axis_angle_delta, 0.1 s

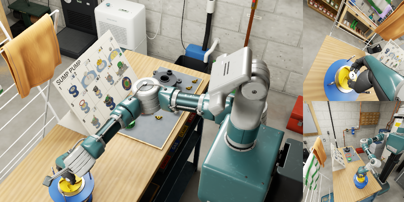R 564 127 145, 0 -2 -100, 92 -40 0, 25, tips 15 27 124, 25 67 125, 6 67 125, -10 41 57, -22 42 51. Base. Camera -16 620 1194, 33 -64 -70, -89 -45 -1

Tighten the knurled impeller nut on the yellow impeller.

position: 0.1 -0.2 0.1; rotation: 0.02 0.01 1.00 31.2; gripper: 3.0; thumb: 0.0 -0.2 0.0; index: 0.0 0.1 0.0; middle: 0.0 0.2 -0.1; ring: 0.0 0.0 0.0; little: 0.0 0.0 0.0
base: 0.0 0.0 0.0
